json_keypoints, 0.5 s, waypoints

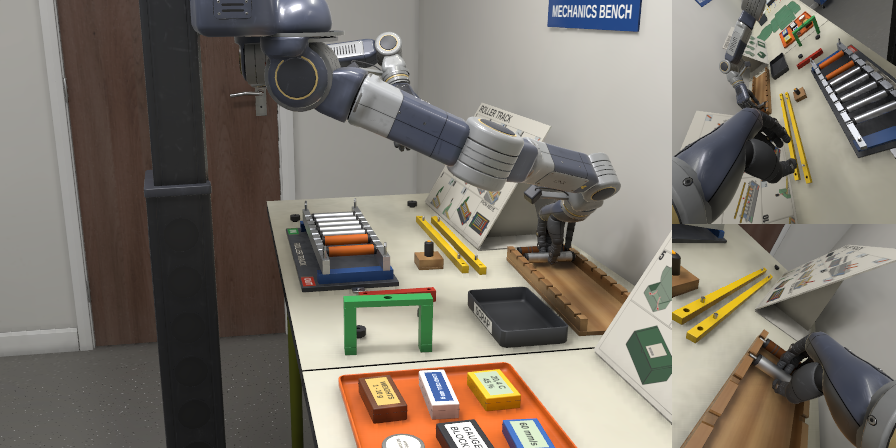R 596 -66 32, 2 15 -99, 10 98 15, 16, tips 15 32 125, 21 62 126, 4 62 125, -13 60 122, -27 60 110. L 401 301 203, 0 0 -100, -9 100 0, 26, tips 15 -26 125, 21 -67 126, 4 -67 125, -13 -68 122, -27 -69 109. Base. Camera -125 -1363 511, 21 94 -28, 98 -22 -2
{"right": {"points": [594.2, -84.4, 150.4, 594.2, -83.7, 29.1, 597.9, -48.5, 34.6], "thumb": [15.2, 31.7, 124.7], "index": [20.8, 62.4, 125.5], "middle": [3.6, 62.5, 125.2], "ring": [-13.0, 60.3, 122.4], "little": [-27.4, 59.9, 109.6]}, "left": {"points": [400.8, 301.2, 323.5, 398.7, 323.5, 203.4, 402.9, 278.1, 203.5], "thumb": [14.9, -26.3, 124.6], "index": [21.1, -67.1, 125.8], "middle": [4.4, -66.8, 125.3], "ring": [-12.8, -67.5, 121.9], "little": [-27.0, -69.3, 109.0]}, "base": [0.0, 0.0, 0.000]}

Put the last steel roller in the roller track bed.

{"right": {"points": [590.6, -84.2, 168.9, 592.2, -75.3, 48.8, 594.4, -54.9, 52.1], "thumb": [17.1, 50.3, 118.8], "index": [20.4, 53.0, 122.6], "middle": [4.2, 58.0, 123.6], "ring": [-12.6, 56.5, 120.4], "little": [-27.3, 59.4, 109.5]}, "left": {"points": [400.9, 301.1, 323.5, 398.8, 323.6, 203.4, 403.0, 278.0, 203.5], "thumb": [14.9, -25.9, 124.5], "index": [21.2, -67.1, 125.8], "middle": [4.4, -66.8, 125.2], "ring": [-12.7, -67.6, 121.8], "little": [-27.1, -69.4, 109.0]}, "base": [0.3, 0.0, 0.000]}
